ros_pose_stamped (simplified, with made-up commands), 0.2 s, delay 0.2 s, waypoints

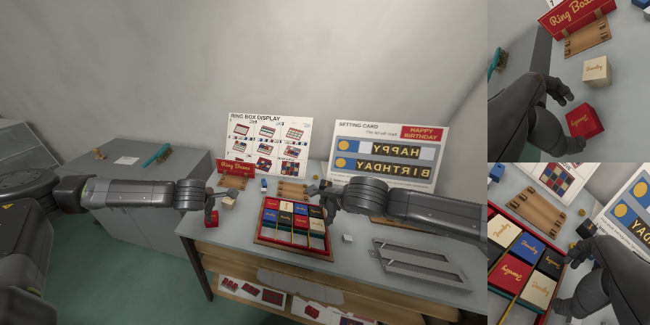R 520 -146 84, 0 0 -100, 100 0 0, 55, tips 15 12 125, 24 82 126, 7 82 126, -10 40 65, -21 40 57. L 447 245 64, 0 0 -100, -93 -36 0, 56, tips 14 -11 125, 24 -82 126, 6 -82 126, -10 -40 66, -21 -39 59. Base. Head 15 31. Camera 116 24 543, 79 22 -58, 26 -97 -2
right_pose: {position: {x: 0.5202, y: -0.1456, z: 0.0837}, orientation: {x: -0.708, y: -0.706, z: -0.001, w: 0.000}}
right_gripper: {position: 0.0551}
right_thumb: {thumb_x: 0.0148, thumb_y: 0.0115, thumb_z: 0.1249}
right_index: {index_x: 0.0237, index_y: 0.0816, index_z: 0.1255}
right_middle: {middle_x: 0.0068, middle_y: 0.0816, middle_z: 0.1257}
right_ring: {ring_x: -0.0101, ring_y: 0.0404, ring_z: 0.0653}
right_little: {little_x: -0.0214, little_y: 0.0396, little_z: 0.0570}
left_pose: {position: {x: 0.4471, y: 0.2453, z: 0.0642}, orientation: {x: -0.825, y: 0.565, z: 0.001, w: 0.003}}
left_gripper: {position: 0.0562}
left_thumb: {thumb_x: 0.0144, thumb_y: -0.0111, thumb_z: 0.1245}
left_index: {index_x: 0.0241, index_y: -0.0823, index_z: 0.1255}
left_middle: {middle_x: 0.0064, middle_y: -0.0824, middle_z: 0.1257}
left_ring: {ring_x: -0.0100, ring_y: -0.0400, ring_z: 0.0660}
left_little: {little_x: -0.0214, little_y: -0.0388, little_z: 0.0592}
base: {forward: 0.0000, left: 0.0000, turn_left: 0.000}
head: {pan: 0.259, tilt: 0.544}

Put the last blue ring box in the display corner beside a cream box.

right_pose: {position: {x: 0.5927, y: -0.2243, z: 0.0938}, orientation: {x: -0.708, y: -0.706, z: -0.002, w: 0.000}}
right_gripper: {position: 0.0562}
right_thumb: {thumb_x: 0.0150, thumb_y: 0.0108, thumb_z: 0.1249}
right_index: {index_x: 0.0236, index_y: 0.0814, index_z: 0.1256}
right_middle: {middle_x: 0.0067, middle_y: 0.0814, middle_z: 0.1257}
right_ring: {ring_x: -0.0101, ring_y: 0.0403, ring_z: 0.0658}
right_little: {little_x: -0.0214, little_y: 0.0396, little_z: 0.0588}
left_pose: {position: {x: 0.4471, y: 0.2449, z: 0.0644}, orientation: {x: -0.825, y: 0.565, z: 0.001, w: 0.004}}
left_gripper: {position: 0.0564}
left_thumb: {thumb_x: 0.0137, thumb_y: -0.0117, thumb_z: 0.1245}
left_index: {index_x: 0.0240, index_y: -0.0816, index_z: 0.1255}
left_middle: {middle_x: 0.0064, middle_y: -0.0825, middle_z: 0.1258}
left_ring: {ring_x: -0.0101, ring_y: -0.0399, ring_z: 0.0659}
left_little: {little_x: -0.0210, little_y: -0.0393, little_z: 0.0580}
base: {forward: 0.0001, left: -0.0001, turn_left: 0.000}
head: {pan: 0.247, tilt: 0.545}
